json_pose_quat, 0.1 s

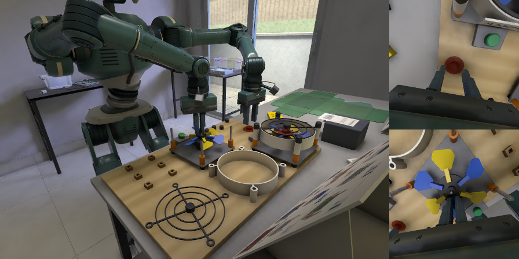R 393 106 85, 1 0 -100, -39 -92 0, 7. L 405 352 60, 0 0 -100, 0 -100 0, 37. Base. Camera 912 -298 394, -73 54 -42, 61 79 -4
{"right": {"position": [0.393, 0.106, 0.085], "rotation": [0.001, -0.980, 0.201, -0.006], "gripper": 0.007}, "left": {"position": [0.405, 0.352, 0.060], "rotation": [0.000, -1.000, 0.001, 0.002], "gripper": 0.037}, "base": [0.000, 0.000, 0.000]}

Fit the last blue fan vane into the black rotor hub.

{"right": {"position": [0.393, 0.106, 0.083], "gripper": 0.000}}
